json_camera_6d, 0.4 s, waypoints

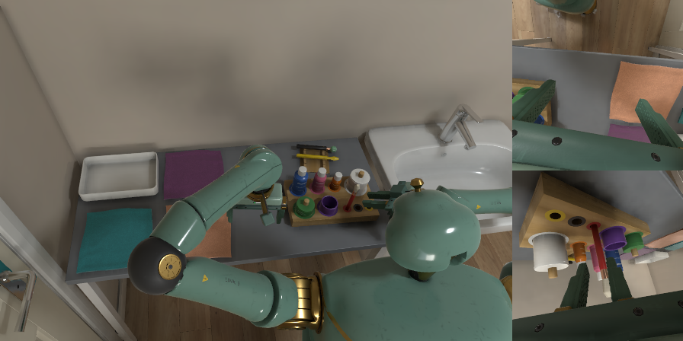R 324 83 1074, -70 1 72, -56 62 -55, 25. L -3 118 944, -6 61 79, -100 -3 -5, 110. Base. Camera 996, 6 -61 -79
{"right": {"position": [0.324, 0.083, 1.074], "rotation": [0.455, 0.783, 0.425, -0.556, 0.622, -0.551], "gripper": 0.025}, "left": {"position": [-0.003, 0.118, 0.944], "rotation": [0.008, 0.789, -0.614, -0.998, -0.030, -0.051], "gripper": 0.110}, "base": [0.000, 0.000, 0.000]}

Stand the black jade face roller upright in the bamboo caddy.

{"right": {"position": [0.372, 0.009, 1.050], "rotation": [0.211, 0.970, 0.118, -0.720, 0.236, -0.653], "gripper": 0.025}, "left": {"position": [-0.004, 0.118, 0.944], "rotation": [0.008, 0.789, -0.614, -0.998, -0.030, -0.051], "gripper": 0.110}, "base": [0.000, 0.000, 0.000]}
